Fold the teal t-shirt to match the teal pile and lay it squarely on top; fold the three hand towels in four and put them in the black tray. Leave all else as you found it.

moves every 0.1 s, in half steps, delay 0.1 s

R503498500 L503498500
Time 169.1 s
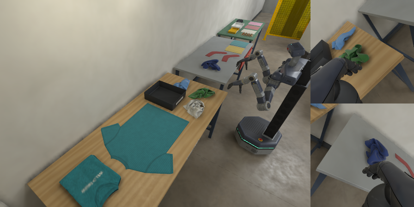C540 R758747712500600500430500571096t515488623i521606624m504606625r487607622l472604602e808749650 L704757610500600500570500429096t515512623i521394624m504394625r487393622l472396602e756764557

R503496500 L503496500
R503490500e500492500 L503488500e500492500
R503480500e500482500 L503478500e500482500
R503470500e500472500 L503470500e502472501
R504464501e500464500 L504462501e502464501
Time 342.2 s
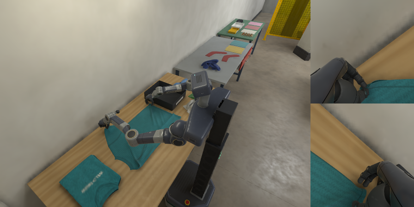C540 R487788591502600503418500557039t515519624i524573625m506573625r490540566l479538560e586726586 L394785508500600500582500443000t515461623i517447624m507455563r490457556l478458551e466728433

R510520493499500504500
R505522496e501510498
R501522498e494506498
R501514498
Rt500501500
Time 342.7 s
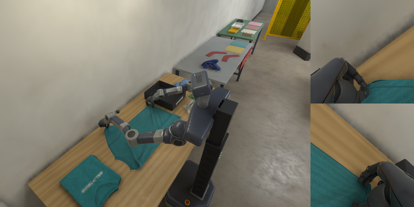C540 R488793590499600502418498557040t515519624i524574625m506574625r490540566l478539560e588729585 L394785508500600500582500443000t515461623i517447624m507455563r490457556l478458551e466728433

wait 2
R503506500t501503500i500499500m500499500
R504506498t501511498i500495499m500495498r500500498l501500499
R505506496t502522495i499489498m500490497r500500497l501500497
Rt504532489i498484496m500485495r500500497
R506504499t504529489i498485496m500485496r500500497l501500497
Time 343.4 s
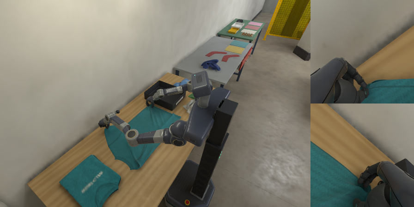C540 R489794589500600502418499557024t515529623i523568624m506568623r490540564l479539558e588729585 L394785508500600500582500443000t515461623i517447624m507455563r490457556l478458551e466728433

R507500498t502516494i499490497r500500497
Rt500506499i500494499m500495499r500500497l500500498
R505500496t500502501i500495500m500496500r500500497l500500498
Rt499499502i500496500m500497500l500500498
R505500496t499497502m500498500r500501497l500501498
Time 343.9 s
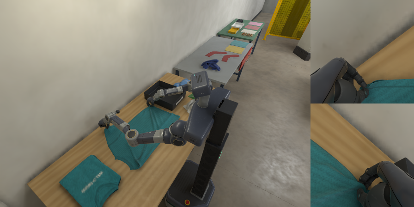C540 R490794589499600502418498557000t517545619i523561624m506560623r490540560l479540554e589729586 L394785508500600500582500443000t515461623i517447624m507455563r490457556l478458551e466728433

R505502496t499497502i500497500m500499501l500501498
R505502496t499497502i500499501
Rt499496502i501500501m500500501r500500502l500500501
R507502498t499496502m500498501r500499509l500498508
R508504496t499499502i501497501m500497501
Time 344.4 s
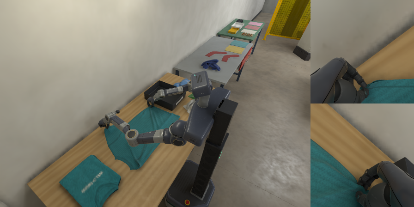C540 R490794589499600503418498557003t516540622i523559625m507559624r490541558l478541552e590729586 L394785508500600500582500443000t515461623i517447624m507455563r490457556l478458551e466728433

R508504496m500496501
Rt499501501i500495500m500495500
R505506496t499502501i500493500m500494500
Rt499503500i500493499m500493499
Rt500505500i499491498m499498499
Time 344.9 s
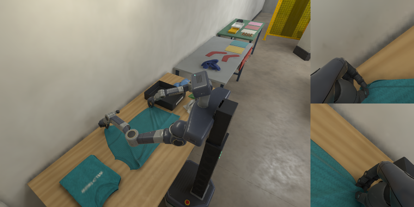C540 R491793588499600503418498557001t515540625i524556627m507555626r490540566l478539560e590729586 L394785508500600500582500443000t515461623i517447624m507455563r490457556l478458551e466728433

Rt500510497m499493497
Rt502525489i495485494m498486492r500501498l501501498
Rt505538479i493479490m498479488r500500497l501501497
Rt506541476i493477489m498478487r500500497
Rm499478487r500500497l501500497
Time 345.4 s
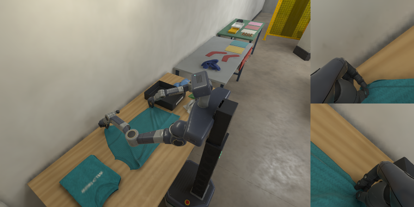C540 R491793588499600503418498557000t514541625i524552626m505554626r490540564l479539558e590729586 L394785508500600500582500443000t515461623i517447624m507455563r490457556l478458551e466728433

Rr500500497
Rr500500497l500500498
R504506501r500500497l500500498
R506498499l500500498
R507490498r500501497l500501498 Lt505465481
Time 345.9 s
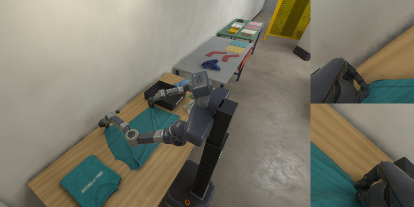C540 R491793588499600503418498556000t514541625i524552626m506554626r490540560l479540554e590729586 L394785508500600500582500443000t515461623i517447624m507455563r490457556l478458551e466728433

R507484498l500501498
R505478496
Ri493477489r499501499l500501499
R503494500
Rr499502499l500501499
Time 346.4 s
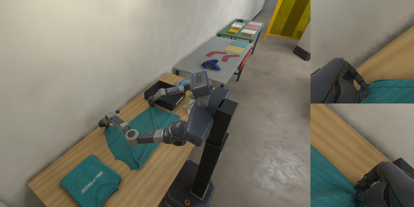C540 R492790587500600502418498557000t514541625i524552626m506553626r490541557l479541551e592728586 L394785508500600500582500443000t515460623i517447624m507455563r490457556l478458551e466728433

hold
R501498498
hold
hold
R501498498
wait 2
R503494500502500501500 L505482496500502500500
R504492498500500503500 L509466494500506500500
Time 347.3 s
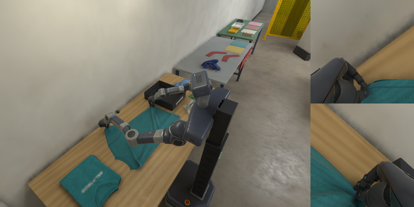C540 R492790587500600502418498557000t514541625i525551626m506553626r490543556l478542551e591728586 L394785508500600500582500443000t515460623i517447624m507455563r490457556l478458551e466728433

R505490496500500503500 L512460491502506501500
R505490496502500504500 L513460490502506501500
R507490498502500504500 L514460488500508500500
R508492496500500503500e506492502 L517460488500508500500
R508490496502500504500 L521460488500508500500
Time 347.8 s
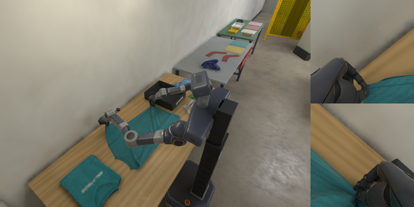C540 R493787587496600504418495557000t514541625i525551626m506553626r490543556l478542551e594728586 L397774506499600500578501438000t515460623i517447624m507455563r490457556l478458551e465725427

R508490496502500504500 L521458486502508501500
R509490494501500506500 L523458483501508498500e501480473
R508490493 L527460481501506498500
R510490493500500503500 L531460479500506500500
R510490493503500502500 L535462477500506500500
